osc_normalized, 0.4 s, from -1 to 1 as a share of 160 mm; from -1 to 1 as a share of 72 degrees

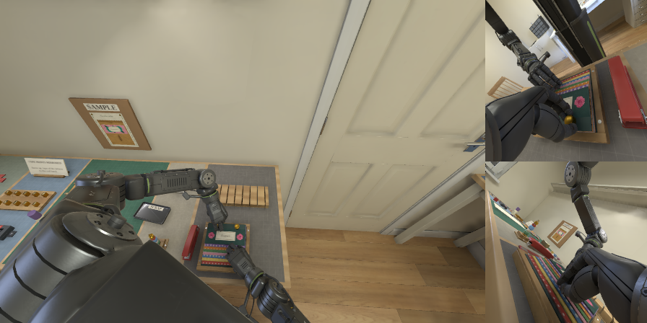R 270 204 39, 17 62 -76, 20 73 65, 0, tips 8 34 102, 17 38 104, 3 41 106, -10 51 101, -23 40 92. L 336 307 48, 0 0 -100, 47 88 0, 12, tips 14 -28 104, 20 -53 105, 5 -52 104, -8 -36 47, -18 -35 43. Base. Head 33 46. Camera 119 45 740, 58 38 -72, 54 -84 0

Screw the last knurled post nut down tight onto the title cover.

[0.000, 0.000, 0.000, 0.000, 0.000, 0.000, 1.00, 0.000, 0.000, 0.000, 0.000, 0.000, 0.000, 0.000, 0.000, 0.000, 0.000, 0.000, 0.000, 0.000, 0.000, 0.000, -0.005, 0.002, 0.001, 0.000, 0.000, 0.000, 0.53, 0.018, 0.049, 0.008, 0.000, -0.034, 0.000, -0.002, -0.035, 0.003, 0.000, 0.000, 0.000, 0.000, 0.000, 0.000, 0.000, 0.000, 0.000, 0.000, 0.000]
